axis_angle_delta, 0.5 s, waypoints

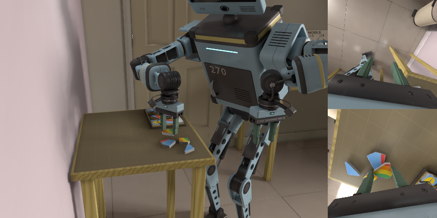R 473 -5 55, 1 1 -100, 14 -99 -1, 50. L 340 338 94, 0 0 -100, 91 -41 0, 52. Base. Camera 1185 766 542, -62 -70 -35, -75 66 -1

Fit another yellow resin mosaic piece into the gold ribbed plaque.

right position: -9.6 -11.3 -0.1; rotation: -0.04 0.01 1.00 19.0; gripper: 4.6
left position: 0.0 0.0 0.0
base: 0.0 0.0 0.0
